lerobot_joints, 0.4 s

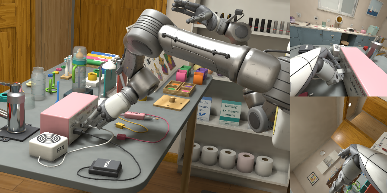R joints 20 27 39 120 -114 53 -125, 576 -365 383, 65 76 8, 70 -63 33, 104, tips 9 -10 133, 25 112 135, 7 113 135, -11 113 131. L joints 102 15 -115 70 -108 90 12, 713 69 50, 70 11 -71, 15 -99 -1, 7, tips 16 -35 133, 17 -68 136, 7 -48 68, -11 -47 60. Torso joints 673. Camera -20 1338 652, 37 -87 -32, -91 -41 7
{"right_j1.pos": 19.5, "right_j2.pos": 27.1, "right_j3.pos": 39.4, "right_j4.pos": 120.2, "right_j5.pos": -114.1, "right_j6.pos": 53.4, "right_j7.pos": -125.2, "right_grip.pos": 100, "right_thumb_x.pos": 8.8, "right_thumb_y.pos": -9.9, "right_thumb_z.pos": 133.1, "right_index_x.pos": 24.9, "right_index_y.pos": 112.2, "right_index_z.pos": 134.9, "right_middle_x.pos": 6.5, "right_middle_y.pos": 112.7, "right_middle_z.pos": 135.3, "right_ring_x.pos": -11.4, "right_ring_y.pos": 113.1, "right_ring_z.pos": 131.3, "left_j1.pos": 102.2, "left_j2.pos": 15.0, "left_j3.pos": -115.2, "left_j4.pos": 70.0, "left_j5.pos": -107.6, "left_j6.pos": 90.0, "left_j7.pos": 12.0, "left_grip.pos": 6, "left_thumb_x.pos": 16.1, "left_thumb_y.pos": -35.0, "left_thumb_z.pos": 133.4, "left_index_x.pos": 16.6, "left_index_y.pos": -67.5, "left_index_z.pos": 135.5, "left_middle_x.pos": 6.8, "left_middle_y.pos": -48.2, "left_middle_z.pos": 68.0, "left_ring_x.pos": -10.8, "left_ring_y.pos": -47.0, "left_ring_z.pos": 60.1, "t1.pos": 673.3}

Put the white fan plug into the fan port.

{"right_j1.pos": 19.5, "right_j2.pos": 27.2, "right_j3.pos": 39.4, "right_j4.pos": 120.2, "right_j5.pos": -114.1, "right_j6.pos": 53.4, "right_j7.pos": -125.2, "right_grip.pos": 100, "right_thumb_x.pos": 8.8, "right_thumb_y.pos": -9.9, "right_thumb_z.pos": 133.1, "right_index_x.pos": 24.9, "right_index_y.pos": 112.2, "right_index_z.pos": 134.9, "right_middle_x.pos": 6.5, "right_middle_y.pos": 112.7, "right_middle_z.pos": 135.4, "right_ring_x.pos": -11.4, "right_ring_y.pos": 113.1, "right_ring_z.pos": 131.4, "left_j1.pos": 106.2, "left_j2.pos": 14.2, "left_j3.pos": -113.1, "left_j4.pos": 77.0, "left_j5.pos": -106.1, "left_j6.pos": 93.0, "left_j7.pos": 15.5, "left_grip.pos": 22, "left_thumb_x.pos": 13.8, "left_thumb_y.pos": -22.2, "left_thumb_z.pos": 133.4, "left_index_x.pos": 15.7, "left_index_y.pos": -79.9, "left_index_z.pos": 135.0, "left_middle_x.pos": 6.8, "left_middle_y.pos": -47.5, "left_middle_z.pos": 75.3, "left_ring_x.pos": -10.8, "left_ring_y.pos": -45.8, "left_ring_z.pos": 65.9, "t1.pos": 673.3}
